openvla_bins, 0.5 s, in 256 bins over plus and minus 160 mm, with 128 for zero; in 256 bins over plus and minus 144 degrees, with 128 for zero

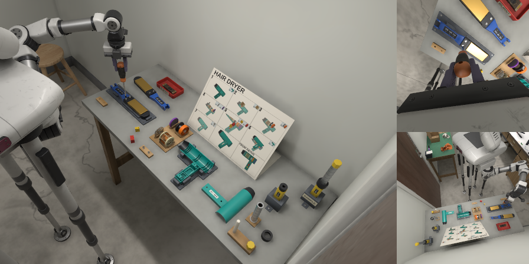R -345 -286 1289, -6 66 75, 100 1 7, 31. Base. Camera 1021, 7 -66 -75

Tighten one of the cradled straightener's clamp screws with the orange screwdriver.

127 133 135 127 135 135 50 128 128 128
